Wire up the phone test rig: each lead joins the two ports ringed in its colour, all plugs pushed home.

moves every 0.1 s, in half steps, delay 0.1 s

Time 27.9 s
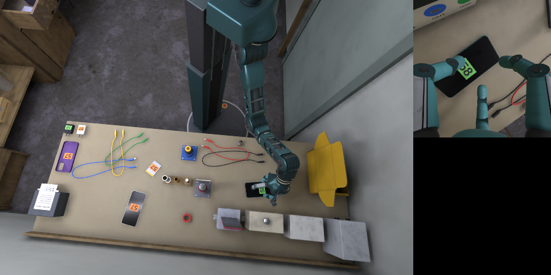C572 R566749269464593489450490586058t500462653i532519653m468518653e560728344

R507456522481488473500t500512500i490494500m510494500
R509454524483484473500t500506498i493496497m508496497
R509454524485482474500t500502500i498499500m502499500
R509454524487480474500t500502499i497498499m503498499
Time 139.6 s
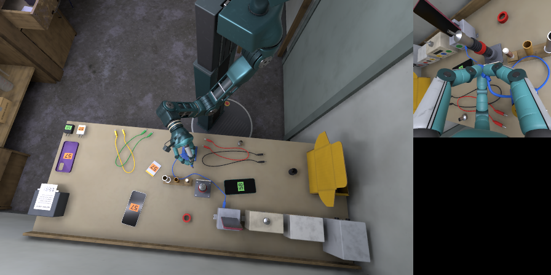C572 R485720296526563427454574548004t500491651i509505651m490506651e506738372

R596504489491510534500t499506497i476493485m523493486
R592506485491508536500i476493485m523493486
R585508481493508536500i476493485m523493486
R579510475493510534500i476493484m523493485
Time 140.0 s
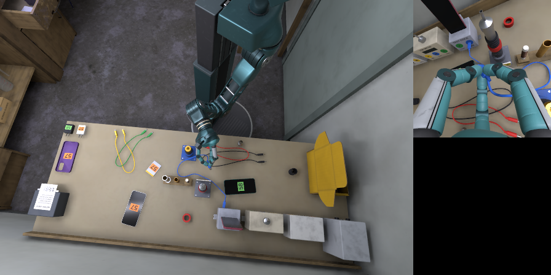C572 R505721294503563422439563548004t500491651i509505651m490506651e523748373

R573510467491510534500i476493484m523493485
R573512463491508534500t499506497i476493484m523493485
R577514461493508534500t499506497i476493484m523493485
R581518463493510536500t499506497i476493484m523493485
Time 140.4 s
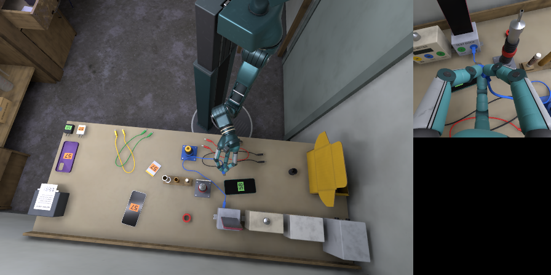C572 R521723288482556419428548550004t500491651i509505651m490506651e539753375

R585520471491510536500t499506497i475493484m523493485
R585524477491510534500i475493484m523493485
R581528481491510534500i476493484m523493485
R577534477491510536500t499505497i476493484m523494485
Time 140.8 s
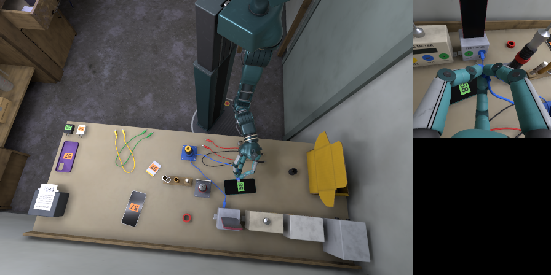C572 R538727281462544419422531553004t500491651i509505651m490506651e551756381

R573540467493510536500i475493484m523494486
R571544456493510536500i475493484m523494486
R570548444491510534500t499505498i476494484m523494486
R568554438493508532500t499505498i476494484m523494486
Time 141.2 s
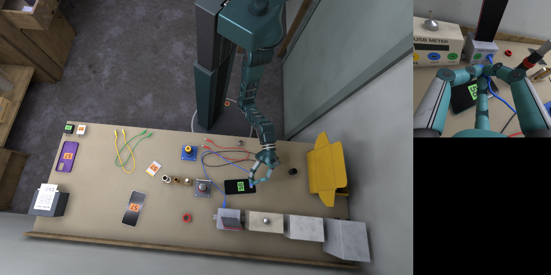C572 R554735274446527420420513559004t500491651i509505651m490506651e557757384

R564556438493508530500t499505498i475494484m523494486
R552558442495506524500i475494484m523494486
R534558451497502516500t499505497i475494484m523494486
R515550463498500508500t499505497i475494484m523494486
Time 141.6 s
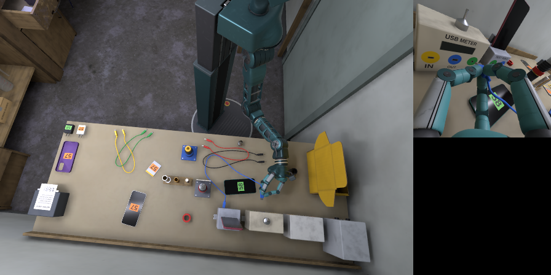C572 R568746261437510423422499563004t500491651i509505651m490506651e564754376

R503536478t499505498i475494484m523494486
R498520490t499505498i475494484m523494486
Rt499505498i475494484m523494486
R498502500t499505498i475494484m523494486
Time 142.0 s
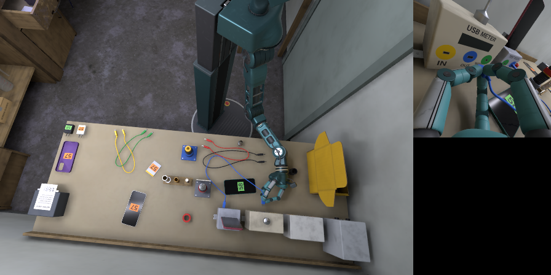C572 R570754256437507423423497563004t500491651i509505651m490506651e566753371

Rt499505498i475494484m523494486
Rt499505498i475494484m523494486
R500502496t499505498i475494484m523494486
R500504490500500502500i475494484m523494486
R501504482t499504497i475494484m523495486
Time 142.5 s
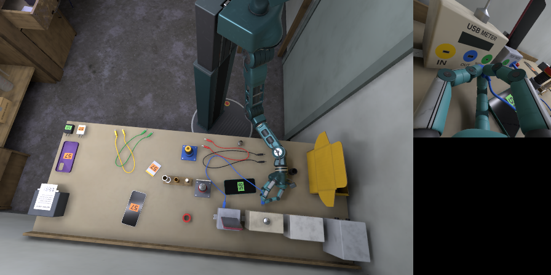C572 R570755255437507423422497563004t500491651i509505651m490506651e566753371

R501506478500498502500t499504497i476494484m523495486
R501506478500498502500t499504498i476494485m523495487
R499504482t499504498i476494484m523495486
R498500488t499505498i475494484m523495486
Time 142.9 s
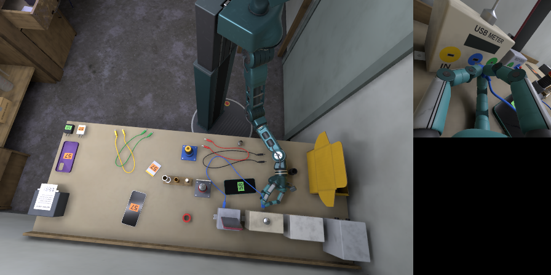C572 R570756251437506422422495562004t500491651i509505651m490506651e566751368

R498502494498500500500t499505498i475494484m524495486
R496504496t499504498i475494484m524495486
R496502498500500500500t499504498i475494484m524495486
R496502496t499504498i475494484m524495486
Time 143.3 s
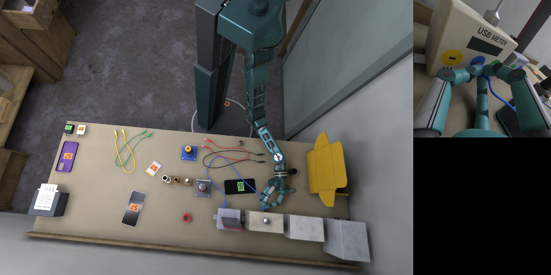C572 R569756249437505422422496563004t500491651i509505651m490506651e567750366

R498502496t499504498i475494484m524495486
R500500494t499504498i475494484m524495486
R500500490t499504498i475494484m524495486
R498502490i475494484m524495486
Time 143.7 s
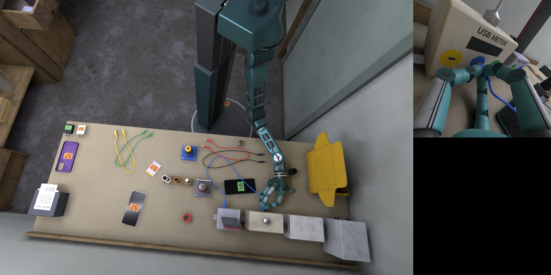C572 R569756249437505422422496563004t500491651i509505651m490506651e567750366

R498502492t499504499i475494484m524495486
Rt499504499i475494484m524495486
Rt499504498i475494484m524495485
Rt499504498i475494484m524495486
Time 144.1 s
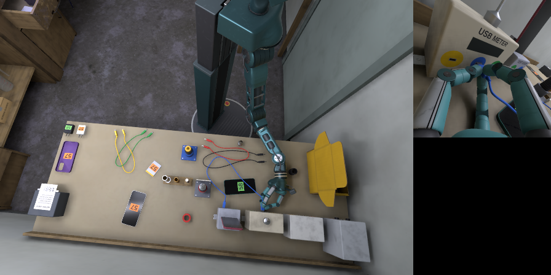C572 R569756248437505422422496563004t500491651i509505651m490506651e567750365

R498500490t499504498i475494484m524495485
R496502486t499505497i473492481m527493482
R495502484t499506497i473492481m527493482
Rt499506497i473492481m527493483
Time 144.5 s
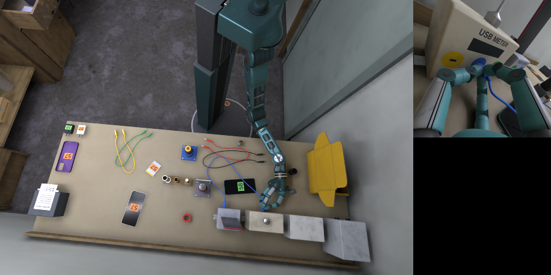C572 R569756248437505422422496563003t500491651i509505651m490506650e567750365

Rt499508496i469490477m530491478
Rt499509496i468489476m531490477
Rt499509496i469490478m530491479
R496502486t499509496i469490477m530491479
R495502480t499508496i469490478m530491480
